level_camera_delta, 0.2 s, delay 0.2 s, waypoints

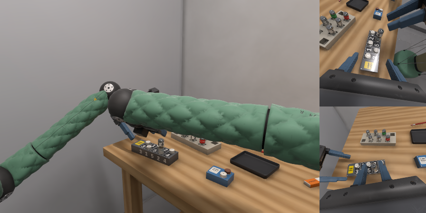R -8 297 693, 41 64 65, 84 0 -54, 33. L -80 341 788, 59 67 -45, -61 0 -79, 81. Camera 417, 0 29 96, 100 1 0

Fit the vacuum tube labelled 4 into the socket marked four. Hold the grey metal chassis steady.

R500510505500500500500 L500510500
